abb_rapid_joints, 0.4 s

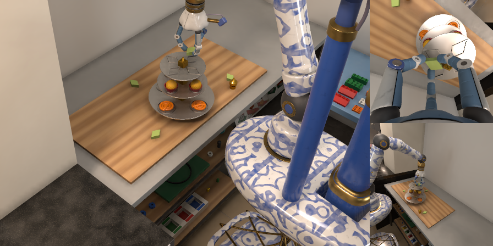R joints 5 17 5 102 -1 61 -95, 495 -8 225, 0 0 -100, -10 100 0, 29, tips 0 -22 146, 19 11 147, -21 11 147. Torso joints 530. Base. Camera -419 944 1188, 50 -51 -71, -69 -72 4
MoveAbsJ [5.0,17.3,4.7,101.7,-1.5,61.1,-95.5], vmax, fine, tool0;
g_MoveTo 28.8;
Set_thumb [0.0,-21.8,146.4];
Set_index [19.1,10.7,146.6];
Set_middle [-20.6,11.3,146.9];
Set_torso [530.4];
Set_base [0.0,0.0,0.0];

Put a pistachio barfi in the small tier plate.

MoveAbsJ [5.2,17.6,4.4,103.4,-1.4,59.2,-94.4], vmax, fine, tool0;
g_MoveTo 13.9;
Set_thumb [0.0,-18.5,145.2];
Set_index [15.1,8.8,145.6];
Set_middle [-15.6,8.3,144.9];
Set_base [-0.2,0.0,0.0];
